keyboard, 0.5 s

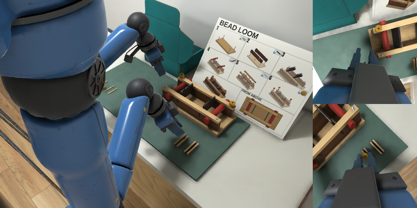R 67 667 569, 53 84 10, 19 0 -98, 18. L 8 617 832, 32 94 13, 35 1 -93, 27. Base. Camera 734, -1 69 72, 100 1 0

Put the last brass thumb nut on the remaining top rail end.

R> d59 r26 w13 q17 j1 x18 L> a120 f11 w8 i1 e11 x1
